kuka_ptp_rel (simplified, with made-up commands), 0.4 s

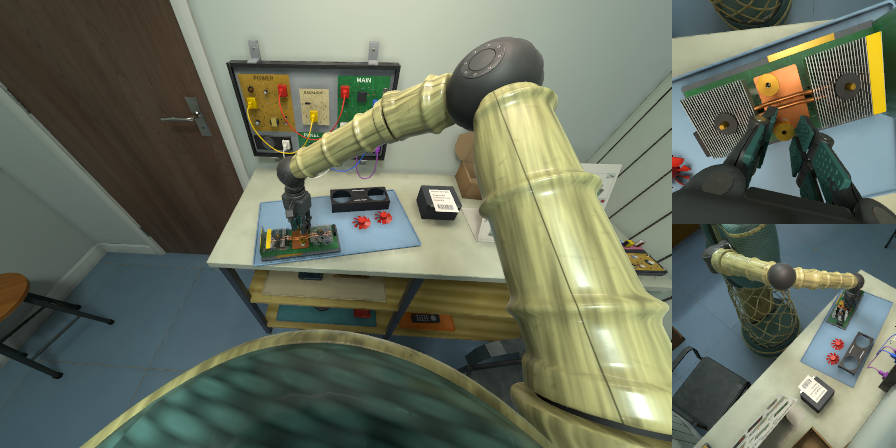R joints 115 -11 54 90 -59 -54 92, 621 293 71, -1 0 -100, 18 98 0, 28. Torso joints 715. Camera 127 21 679, 65 18 -74, 27 -96 0

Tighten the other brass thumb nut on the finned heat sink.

PTP_REL {A1 -4.61, A2 3.00, A3 5.09, A4 -0.05, A5 -7.01, A6 -5.11, A7 -43.55}
